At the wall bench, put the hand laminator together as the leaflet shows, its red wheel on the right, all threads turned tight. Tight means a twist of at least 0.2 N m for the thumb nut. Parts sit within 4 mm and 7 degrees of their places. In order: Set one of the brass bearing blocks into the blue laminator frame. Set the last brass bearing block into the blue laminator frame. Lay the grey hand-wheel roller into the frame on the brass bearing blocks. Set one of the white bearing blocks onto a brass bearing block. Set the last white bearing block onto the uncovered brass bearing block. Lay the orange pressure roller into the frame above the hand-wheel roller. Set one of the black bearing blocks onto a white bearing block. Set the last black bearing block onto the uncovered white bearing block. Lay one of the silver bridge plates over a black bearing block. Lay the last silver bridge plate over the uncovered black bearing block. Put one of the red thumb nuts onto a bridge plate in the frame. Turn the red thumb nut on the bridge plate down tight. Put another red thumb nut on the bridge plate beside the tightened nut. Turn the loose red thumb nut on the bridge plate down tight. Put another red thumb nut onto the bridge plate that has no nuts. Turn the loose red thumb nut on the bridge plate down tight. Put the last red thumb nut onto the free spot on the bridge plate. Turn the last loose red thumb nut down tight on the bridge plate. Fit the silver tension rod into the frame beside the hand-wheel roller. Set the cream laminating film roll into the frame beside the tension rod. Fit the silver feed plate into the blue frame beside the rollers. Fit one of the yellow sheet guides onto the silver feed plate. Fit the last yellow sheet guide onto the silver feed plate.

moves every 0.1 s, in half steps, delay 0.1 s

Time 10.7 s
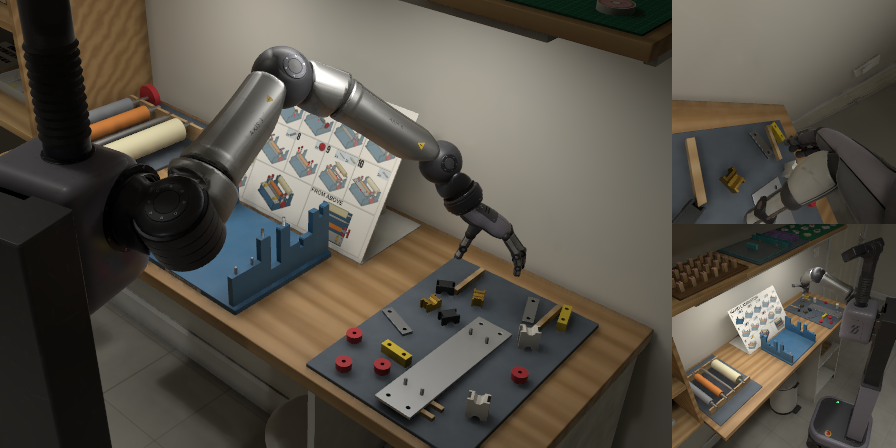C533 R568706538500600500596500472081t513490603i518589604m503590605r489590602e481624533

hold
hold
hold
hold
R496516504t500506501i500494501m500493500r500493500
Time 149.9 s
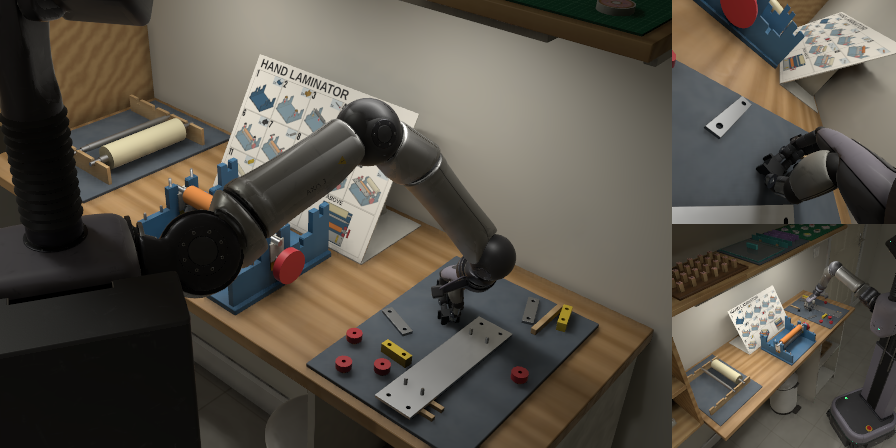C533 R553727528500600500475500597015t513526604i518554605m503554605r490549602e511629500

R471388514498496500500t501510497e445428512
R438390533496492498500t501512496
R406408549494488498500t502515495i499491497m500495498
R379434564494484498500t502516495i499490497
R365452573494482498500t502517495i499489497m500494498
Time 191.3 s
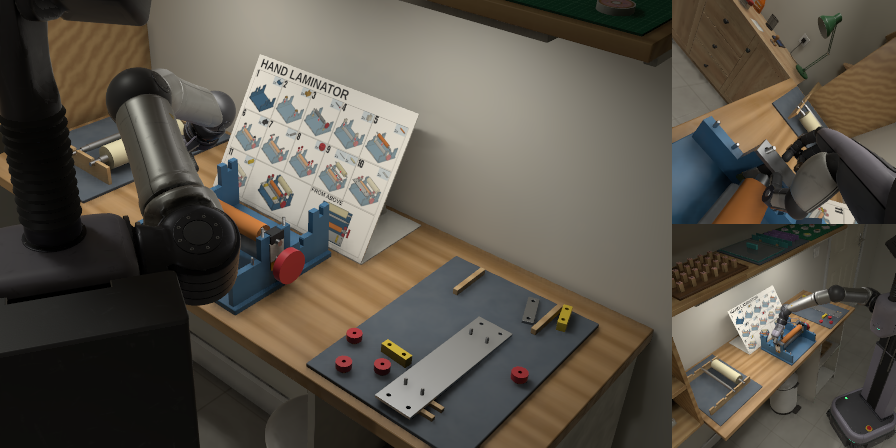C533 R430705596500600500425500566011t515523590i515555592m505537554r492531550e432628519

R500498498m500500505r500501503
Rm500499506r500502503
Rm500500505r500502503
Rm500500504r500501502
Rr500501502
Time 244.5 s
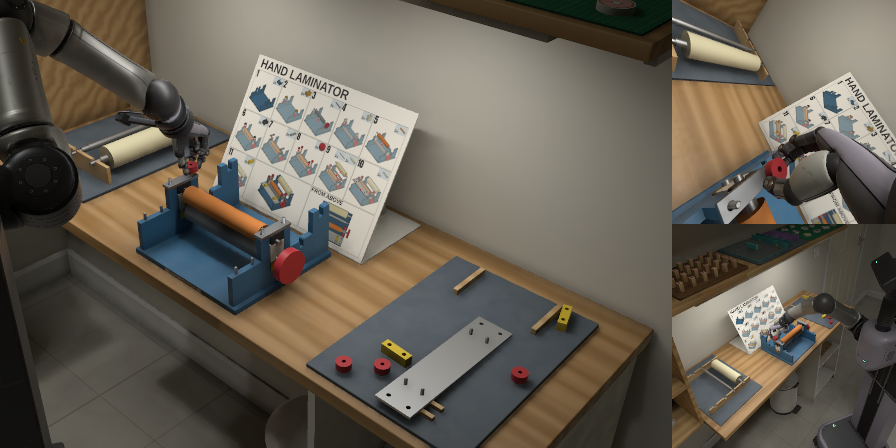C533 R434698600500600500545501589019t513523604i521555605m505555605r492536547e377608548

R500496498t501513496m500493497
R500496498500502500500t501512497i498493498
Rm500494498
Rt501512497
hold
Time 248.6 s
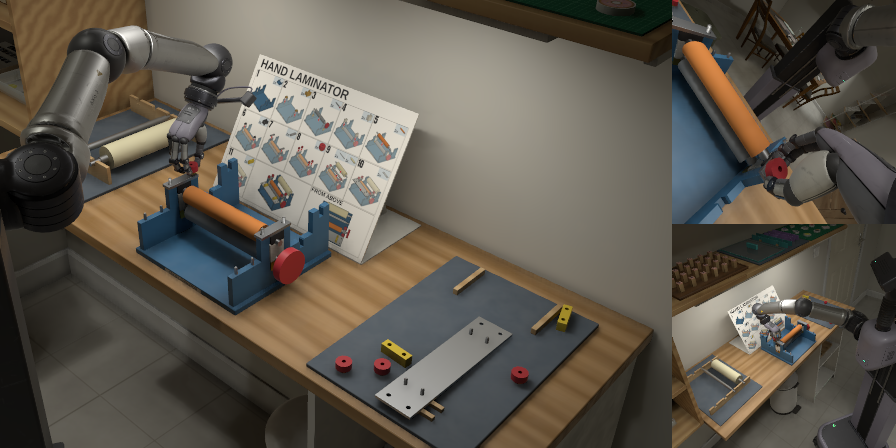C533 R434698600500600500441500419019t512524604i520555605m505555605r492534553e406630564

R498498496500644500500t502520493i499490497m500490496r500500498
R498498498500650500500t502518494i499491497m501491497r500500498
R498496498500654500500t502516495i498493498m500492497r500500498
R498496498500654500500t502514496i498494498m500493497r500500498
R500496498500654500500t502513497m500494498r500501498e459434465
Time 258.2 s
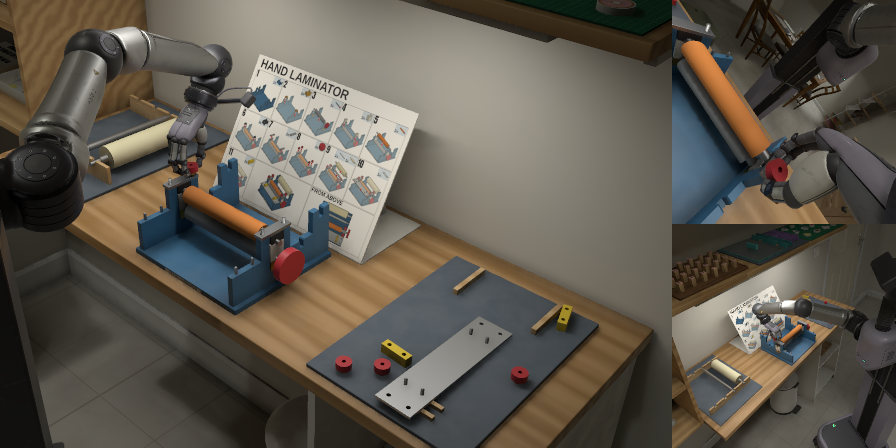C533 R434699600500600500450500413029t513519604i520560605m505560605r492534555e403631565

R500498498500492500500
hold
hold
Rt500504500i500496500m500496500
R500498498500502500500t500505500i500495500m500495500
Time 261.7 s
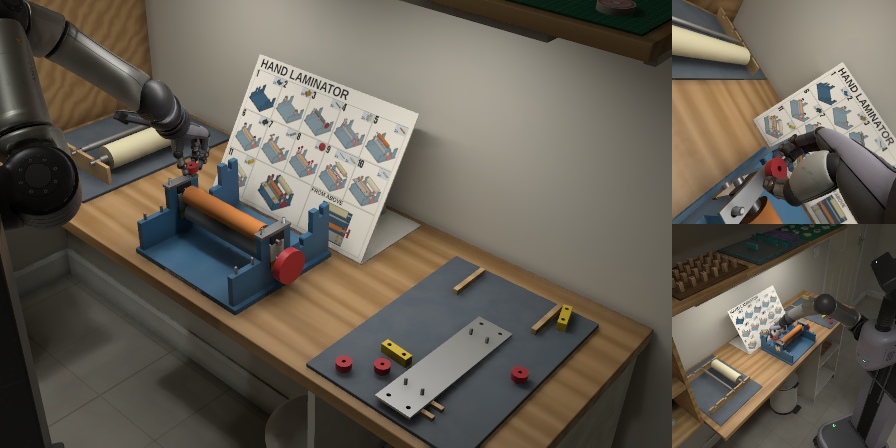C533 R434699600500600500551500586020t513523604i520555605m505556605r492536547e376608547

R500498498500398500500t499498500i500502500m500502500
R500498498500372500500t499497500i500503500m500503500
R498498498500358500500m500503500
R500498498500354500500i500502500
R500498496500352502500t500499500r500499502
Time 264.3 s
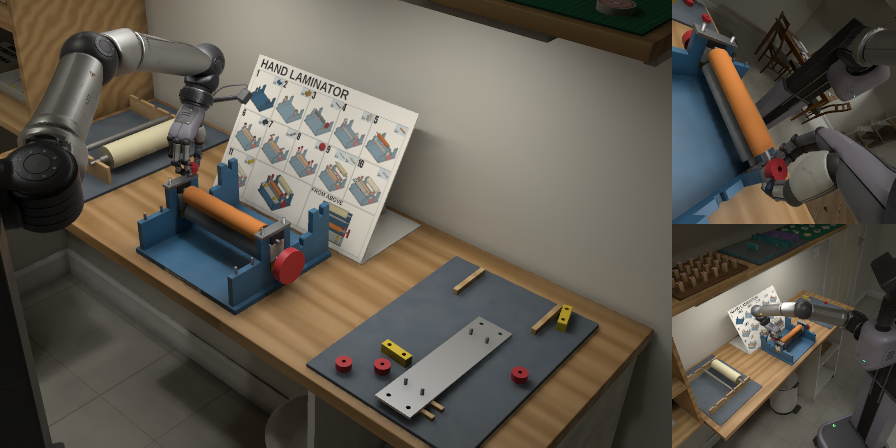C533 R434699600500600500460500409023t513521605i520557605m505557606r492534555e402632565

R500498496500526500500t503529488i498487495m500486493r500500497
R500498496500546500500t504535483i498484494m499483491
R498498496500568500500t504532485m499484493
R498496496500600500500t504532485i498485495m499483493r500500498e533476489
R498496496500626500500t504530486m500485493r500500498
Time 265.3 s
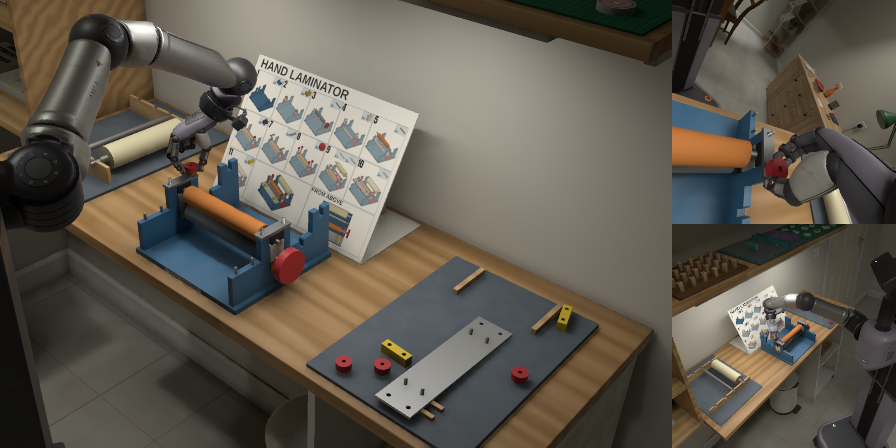C533 R434699600500600500400500496019t513524604i520555605m504555605r492534550e407622561

R498498498500656500500t501513496i499495498m501493497
R498498498500654500500t501512497i499495499m500494498
R500498498500654500500t502516496i499494499m499493498r500501499
R500496498500654498500t503522493i499492498m499490496
R500498498500654498500t503522492
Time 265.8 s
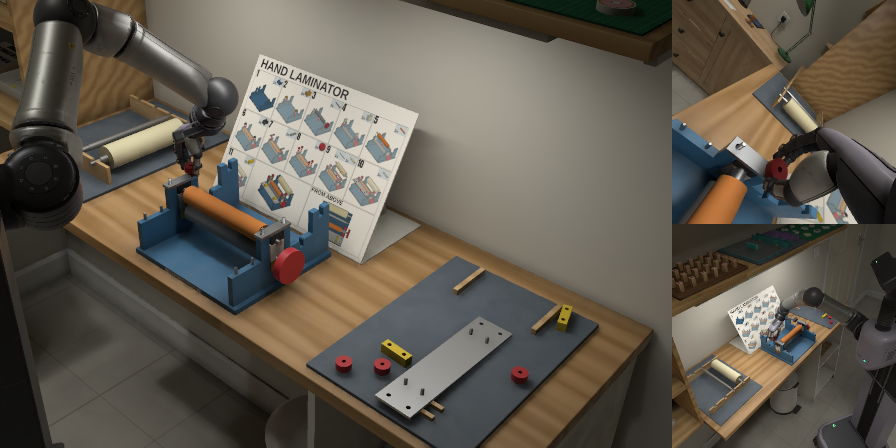C533 R434699600500600500446500584020t512522604i520555605m505555605r492535548e396611555

R500498496500654498500t503520493r500501500
R500498496502648500500t503518494i498493498m500491497
R500496496502610500500t503517495m500492497
Rt503516495
R500496498502526498500i499493498
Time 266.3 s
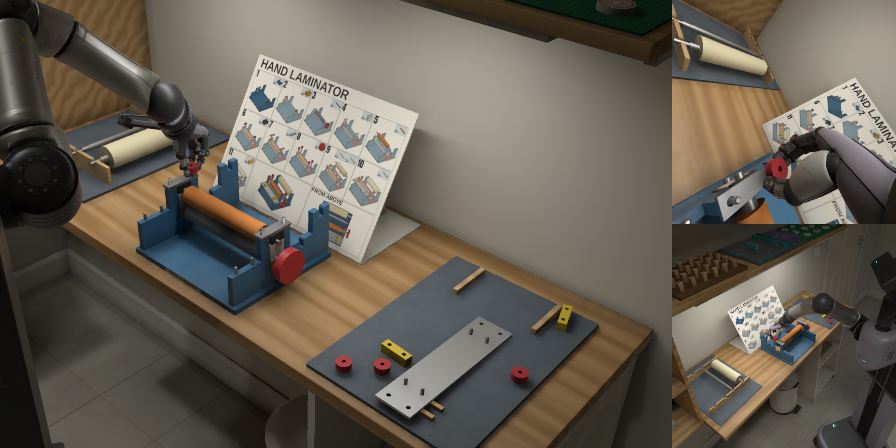C533 R434699600499600500541501591019t512523604i520555605m505555605r492536547e377609548

Rt502515495
R500496498m500492497
Rt501516495
Rt501512497i499494499m500494498
R500498498500490500500t500504499i500498499m500498499
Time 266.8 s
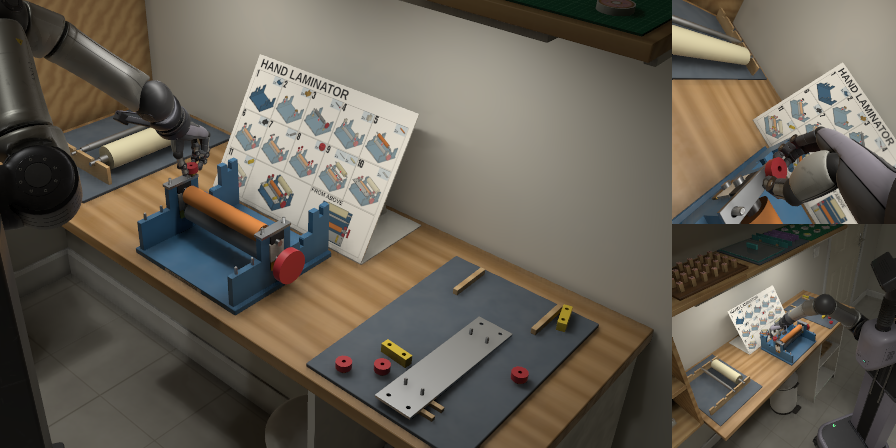C533 R434699600500600500551500586020t513523604i520555605m505555605r492536547e375609547

R500498498500472500500t500499500i500501500m500501500
R500498498498436500500t500498500i500502500m500502500
R500498498498398500500t500497500i500504500m500503500
R498498498500372500500m500503500
R500498498500358502500
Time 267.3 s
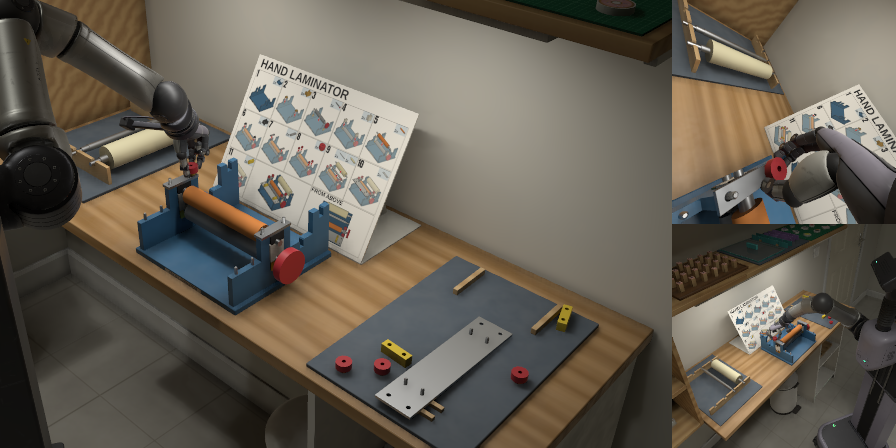C533 R434699600500600499518501598026t514520604i520559605m505558605r492536547e379609549

R500498496502354502500m500502500r500499503
R500498496500352502500t499499500r500498505
R498498496500352502500r500498506
R498498496500354502500
R500498496500354502500r500499503
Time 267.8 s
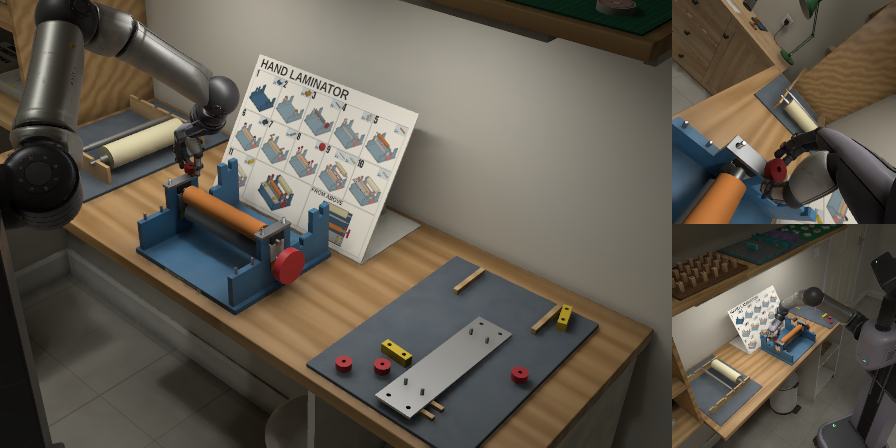C533 R434699601500600500429500570029t513519604i520560605m505560605r492534552e398612555

R500500496500354500500r500500502
R500498496500354500500
R500498496500354500500r500500501
R500498498500354500500
R500498498498354500500
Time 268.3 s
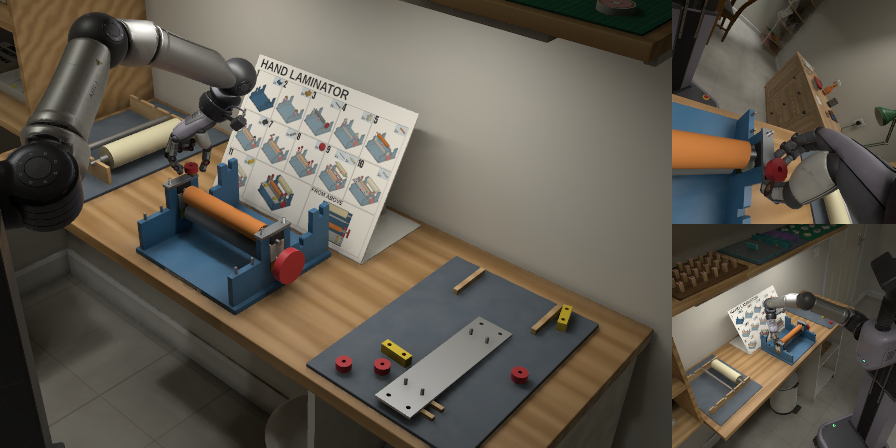C533 R434699600500600500402500479029t513518604i520560605m505560605r492534555e408623561

R498498498498354500500
R496498498498360500500
R496498498498396502500
hold
hold
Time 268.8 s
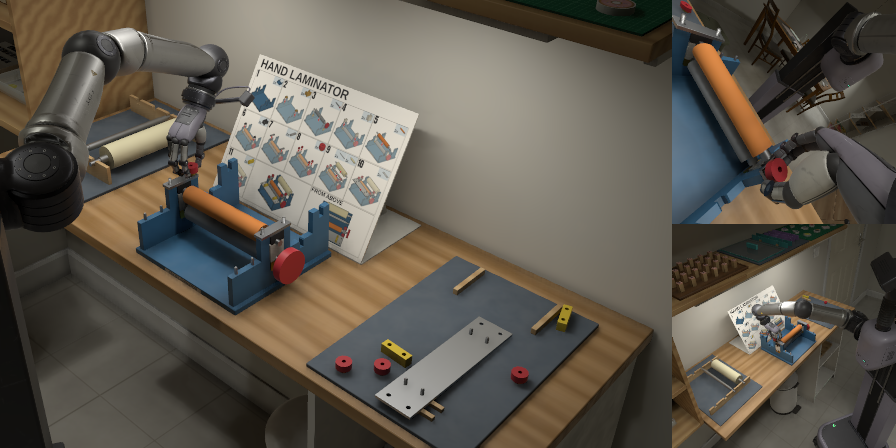C533 R434699600500600500455500411029t513518604i520560605m505560605r492534555e403632565

R500498498500492500500
hold
hold
R498498498502502500500t500504500i500497500m501496500
Rt500505500i500496500m501495500
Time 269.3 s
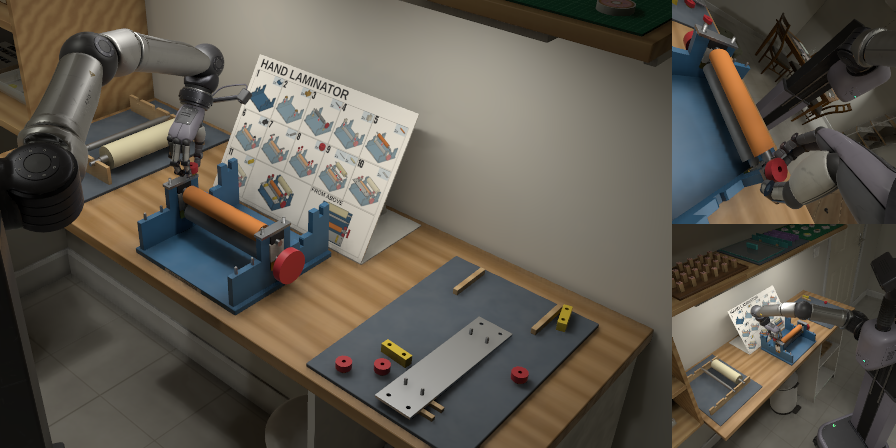C533 R434699600500600499461499408029t513518604i520560605m505560605r492534555e402632565

R500498496502506500500i500496500m500495500
R500498496500508500500t500501500i500501500m500499500
R500498496500516500500t501515496i499494499m499493497r500500499
R500498498500526500500t503529488i498487496m499487494r500500497
R500498498500546500500t504536483i498483494m499483492
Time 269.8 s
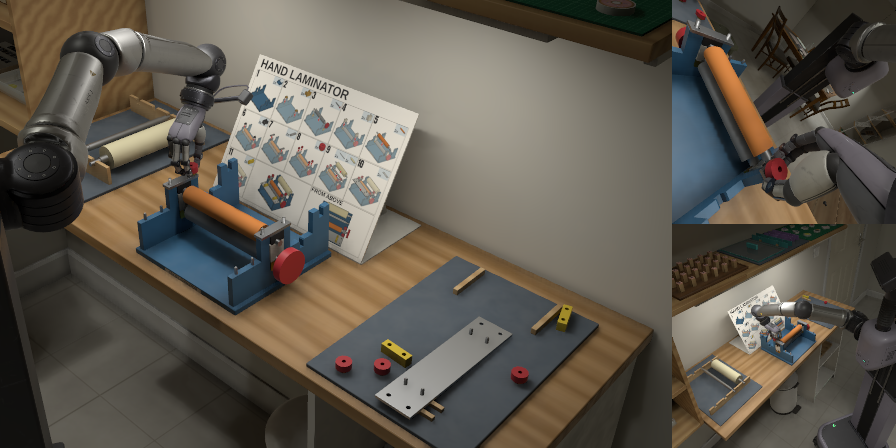C533 R434699600500600500456500410021t513522604i520556605m505556605r492534555e402632565

R498498496500568500500t504533485i498486495m500484493
R498496496500600500500t504531486i498485495m500483493r500500498
R498496496500626500500t504528488i498486496m500485494r500500498
R498496496500644500500t504525490i498489496m500487495r500500498e520448478
R498498496500650500500t504520493i498492497m500490496r500500498
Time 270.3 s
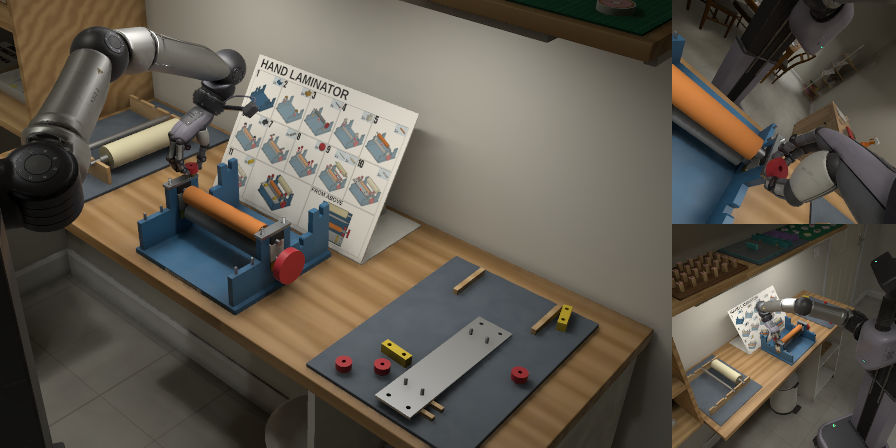C533 R434699600500600500414500448018t511524604i521554605m505555605r492534551e407630564

R498498498500654500500t504516495i498494498m500492497r500500498
R498498498500654500500t504513497i498495499m499493498r500500498
R498496498500656500500t503512497i499496499m500494498r500501498
R498496498500654500500
R500498498500654500500
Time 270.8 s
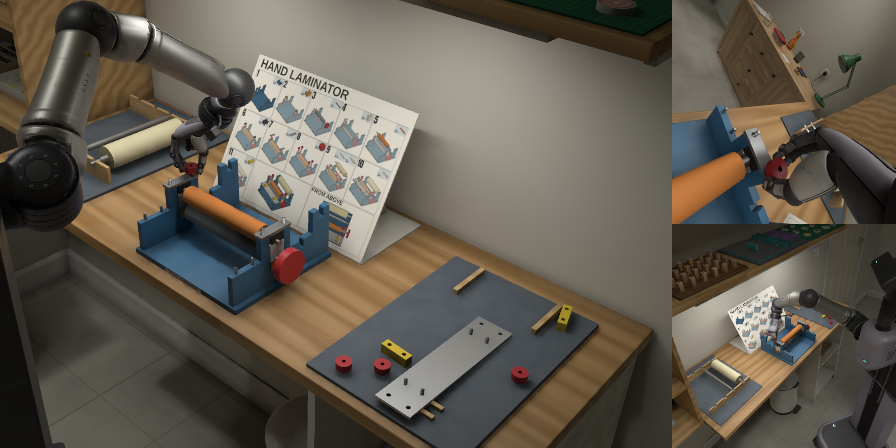C533 R434699600500600500412500547020t513522604i520555605m505555605r492534548e404618559

R500498498500654500500t502515496i499494499m500493498r500501499
R500498496500656500500t503517495i498493498m500492497
R500498496500656500500t503518494
R500498496500656498500r499501500
R500498496500646498500t502517495
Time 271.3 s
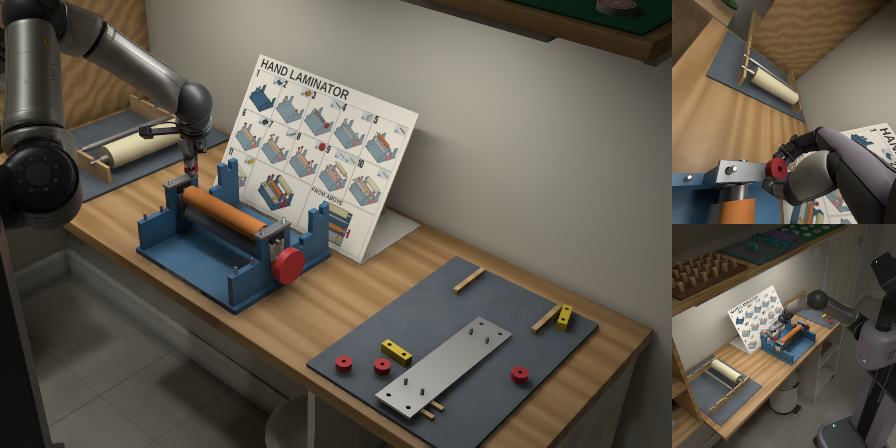C533 R434699600499600500496500600020t513523604i520555605m506555605r492535547e387610553

R500496496502608498500t502517495m499492497
R500496498
Rt503518494i499491497m499490496
hold
R500496498500502500500t502519494
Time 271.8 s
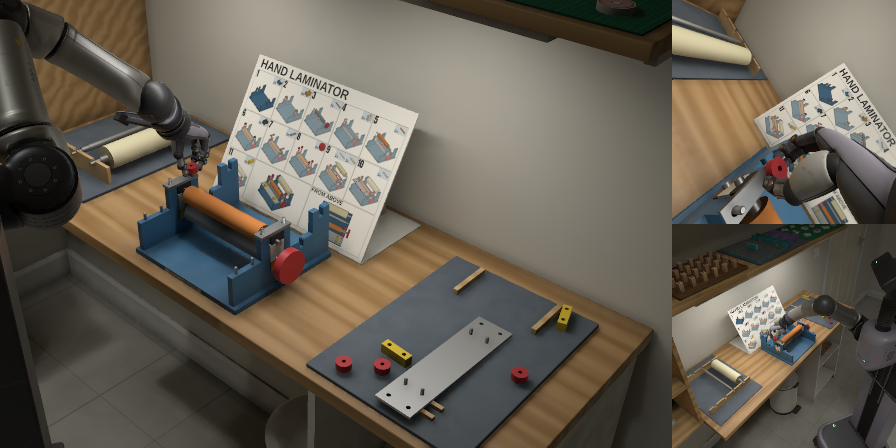C533 R434699600500600500551500586020t513523604i520555605m505555605r491536547e375609548

hold
hold
hold
R500496498500490500500t501515495i499494498m500493497
R500498498500472500500t500505499i500498499m500498499
R500498498500436500500t500499500i500501500m500501500
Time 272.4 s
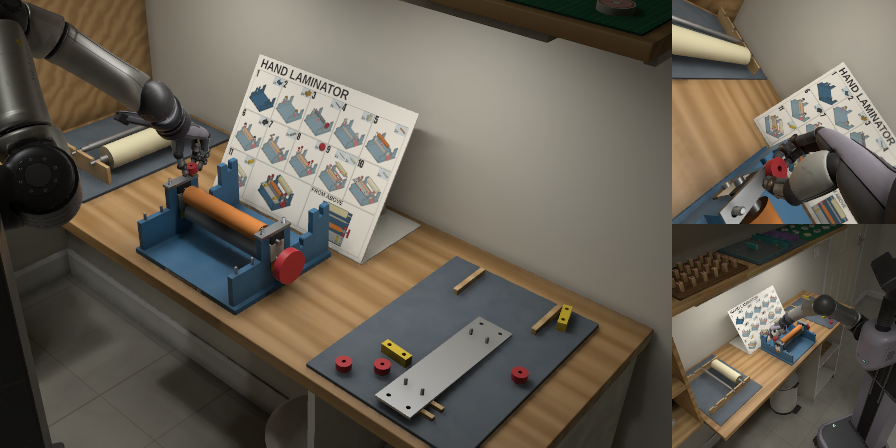C533 R434699600500600500550500586020t513523604i520555605m505555605r491536547e375609548

R498498498500398500500t500498500i500502500m500502500
R498498498500372500500t499497500i500503500m500503500
R498498498502358500500t499497500m500503500
R500498496502354502500
R500498496500352502500m500502500r500499503
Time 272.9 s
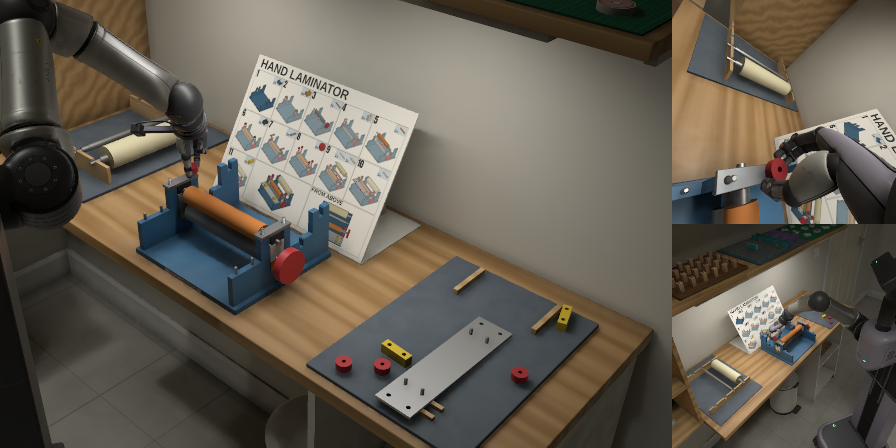C533 R434699600500600499490501600026t514520605i520559605m504558605r491536547e386610552

R500498496500352502500r500499504
R500498496500352500500i499501501m501501500r500499504
R500498496500354500500r501499504
R500498496500354500500t499500500r501499504
R500498496498354500500r501499504
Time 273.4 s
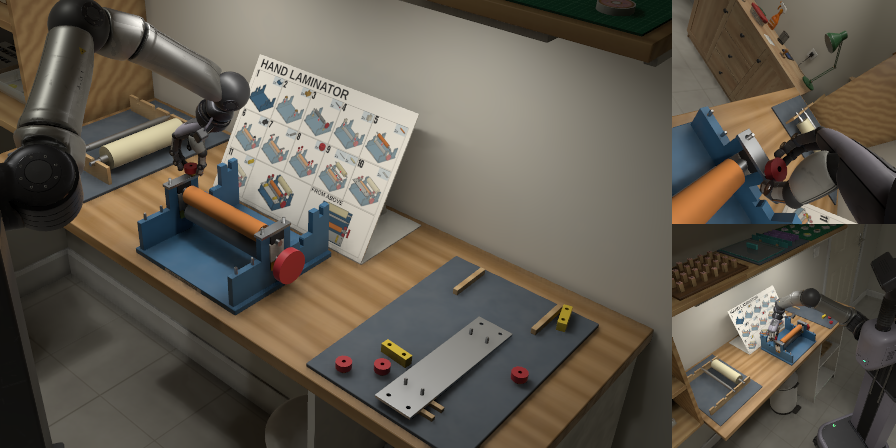C533 R434699600500600500411500546030t513518605i520560606m505560605r491535552e403616558

R500498496498354500500
R500498498498354500500r500500501
R498498498500354502500
R498498498500354502500
R498498498500360502500
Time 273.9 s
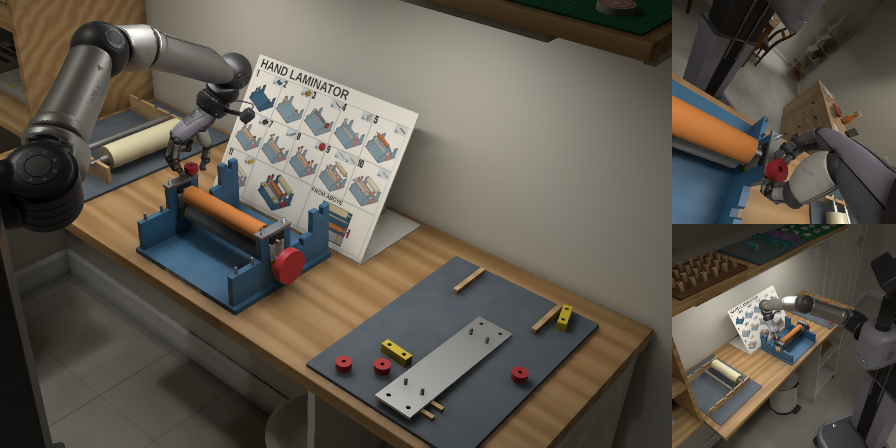C533 R434699600501600500413501451030t512518605i520560606m505560605r492534555e407628563

R498498498498398500500
R498498498498440500500
R498498498
hold
hold
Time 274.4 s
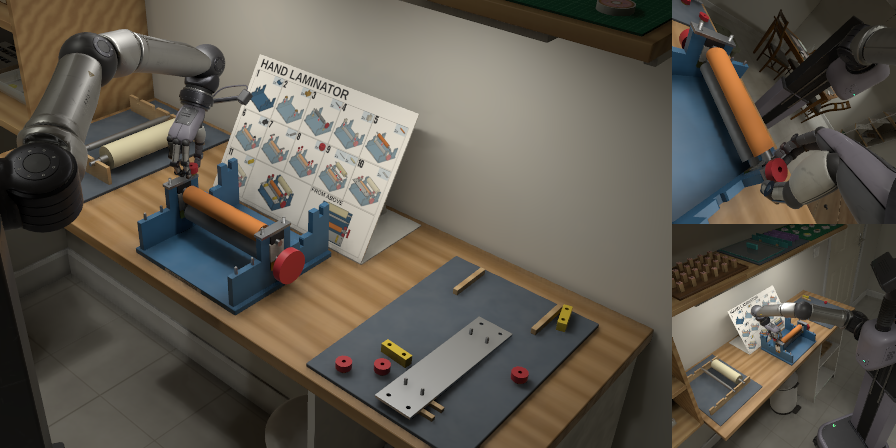C533 R434699600500600500459500409030t512518605i520560606m505560605r492534555e402633565

hold
Rt500505500i500494500m500496500
R500498498502502500500m500495500
R500498498502504500500t500505500m500495500
R500498496500508500500t500504499i500497499m500499499
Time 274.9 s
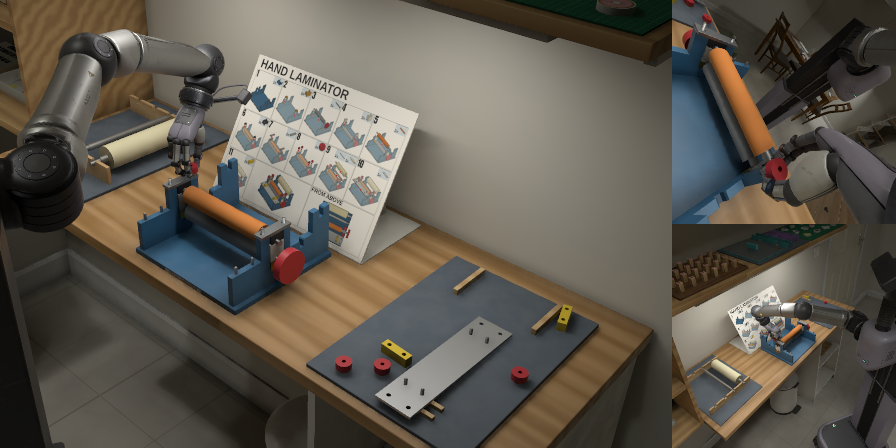C533 R434699600500600500460500408023t512521605i520556606m505557605r492534555e402633565

R498498496500516500500t501514495i499492497m500495497r500500498
R498498498500526500500t503524491i499488495m499490495
R498498498500546500500t503526491i498488496m499489496r500500497
R498496496500568500500t504529488i498486495m499488495
R498496496500600500500t505529487i497485495m500487495r500500498e533476489
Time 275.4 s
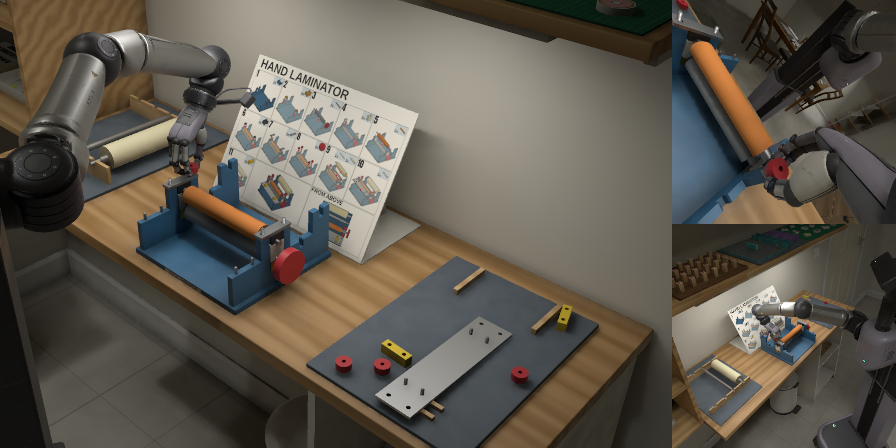C533 R434699600500600500445500416019t512523604i520555605m505555604r492534553e403633565

R498496496500626500500t504528488i498486495m500489495r500500498
R498496496500644500500t504523491i498488496m500491496r500500498
R498496496500650500500t503518494i499490497m500493498r500500498
R498496498500654500500t503515495i499492497m500495498r500500498
R498496498500654500500m500494498r500500498
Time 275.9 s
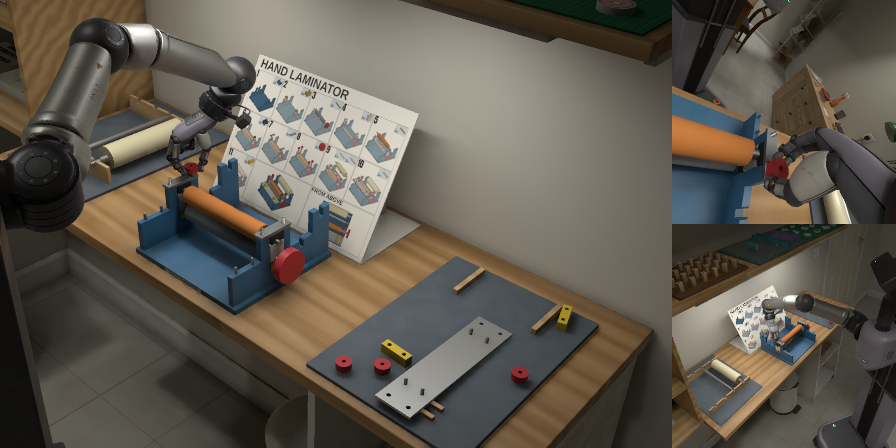C533 R434699600500600500401500486019t512524604i520555605m505556604r492534550e407626562

R498496498500656500500i498492498r500501498e459434467
R498496498500654500500t503517494i498491497m500493497
R498496498500654500500t503522493i498489497m500491497
R498496498500654500500t503522492i498488496r499501499
R498496498500656498500t503524491i498487496m500490496
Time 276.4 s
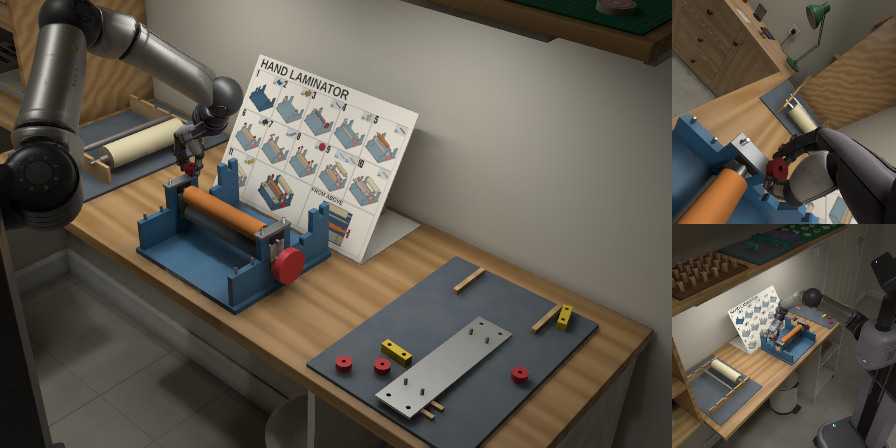C533 R434699600500600500438500578019t512523604i520555605m505555604r492535548e399614557

R500496498500656498500
R500496498500654498500t504523492
R500496496502646498500
R500496496502608498500t504521493i498489497m499491497
R500496496504564498500t504520493i498490497m499492497
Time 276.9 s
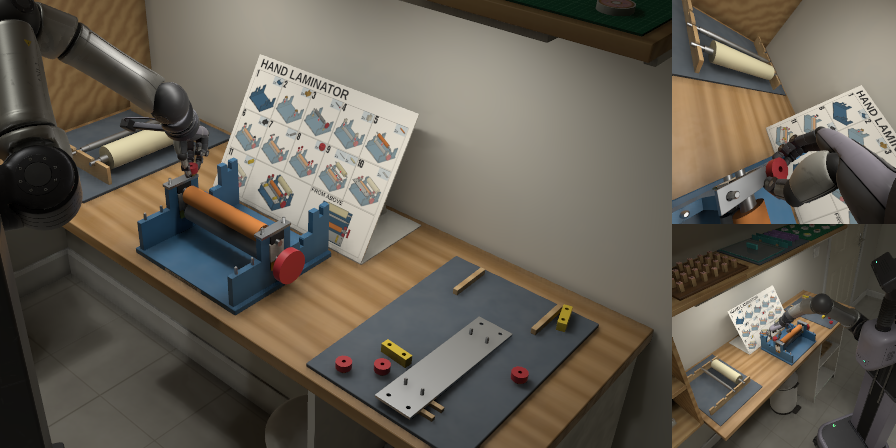C533 R434699600500600499534501594019t512523604i520554605m506555604r491536547e379610550

Rt504518494
Rt503511497i498493498m500496499
R500496498500502500500
Rt502511497
R500496498t501511497
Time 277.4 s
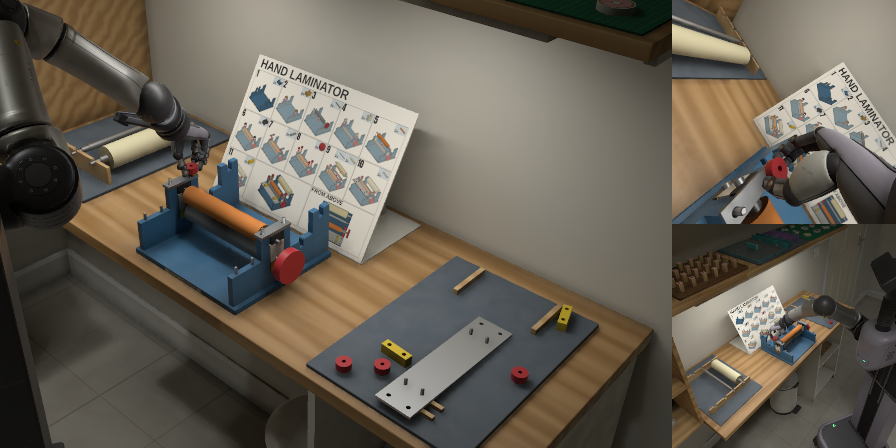C533 R434699600500600500551499586020t513523604i520555605m505556605r491536547e374610548

Rt501513497i499492498
R500496498500498500500t501510498i499494499
R500496496500488500500t500504499i500498499m500499499
R500498496500472500500t500499500i500501500m500501500
R500498496498432500500t500498500i500502500m500502500
R498498498498390500500t500497500i500503500m500504500
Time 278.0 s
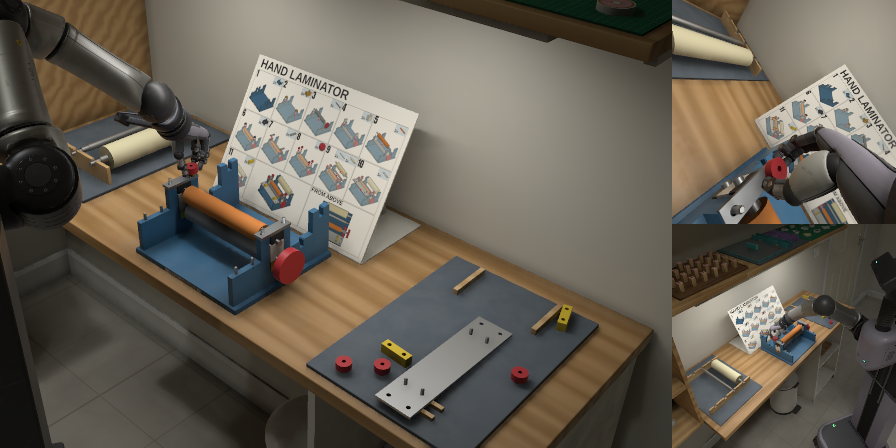C533 R434699600500600500547500588022t514522605i520556606m505556605r491536547e375610548

R498498498500358500500t500497500i500503500
R500498498502344502500m500502500
R500498498502340502500t500499500r500499503
R500498496500338502500t499499500r500499504
R500498496500338502500r500499504
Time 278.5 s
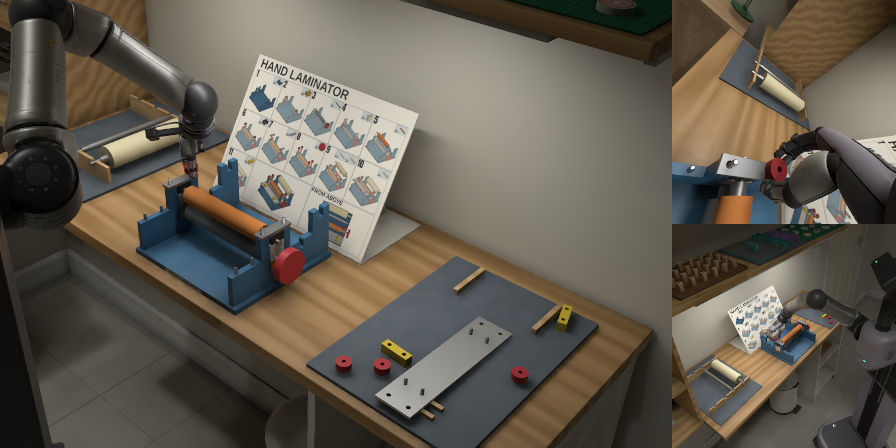C533 R434699601500600500464500593029t514519605i520560606m505560605r491536547e392611554

R500496496500338502500t499500500r501499505
R500498496500338502500r501499504
R500498496500338500500r500499504
R500498496500338500500r500500502
R500496496500338500500
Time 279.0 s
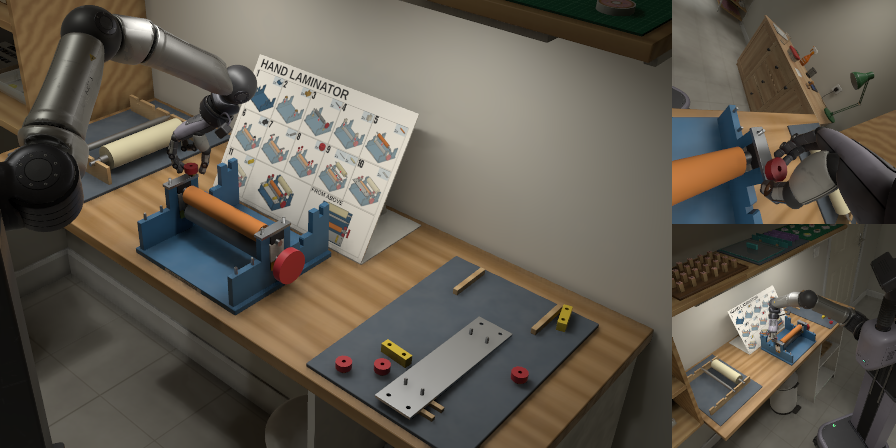C533 R434699600500600500401500510029t513518605i520560606m505560605r492534554e406621560

R498496496498338500500
R498496498498346500500
R498498498498388500500
R498498498498434500500
hold
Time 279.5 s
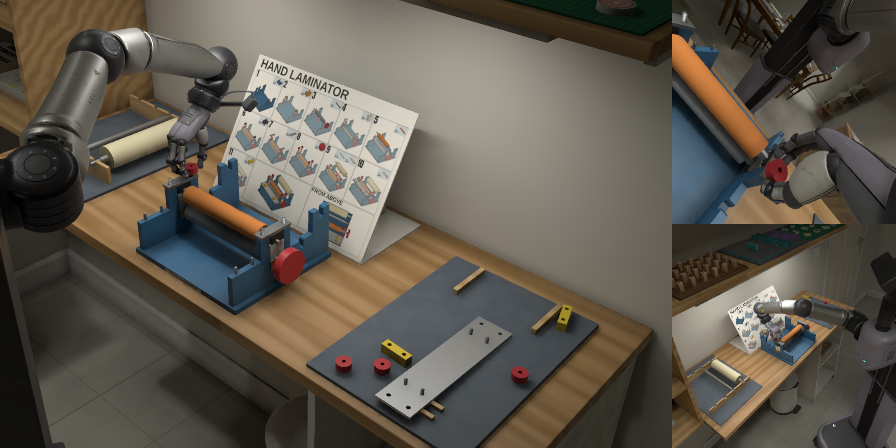C533 R434699600500600500440500420029t513518605i520560606m505560605r492534555e404632565

R500498498
hold
hold
Rt500504500i500494500m500496500
R498498498502502500500t500505500
